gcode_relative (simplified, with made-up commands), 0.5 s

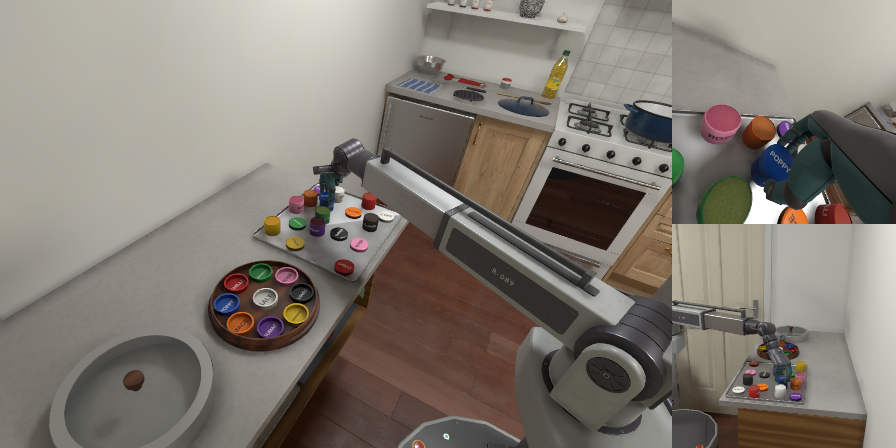R 615 -595 918, 0 0 -100, 42 -91 0, 47, tips 15 14 122, 24 76 123, 6 76 123, -8 29 65, -17 31 57. Camera 508 419 1565, 5 -80 -60, -99 -13 9

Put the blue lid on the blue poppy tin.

G91 G1 X-0.1 Y0.0 Z-3.7 A0.0 B0.0 C0.0 S49.0
M100 (thumb) -1.9 -27.3 6.2
M100 (index) 1.3 14.8 1.8
M100 (middle) 0.1 14.8 3.9
M100 (ring) -0.3 -0.1 1.2
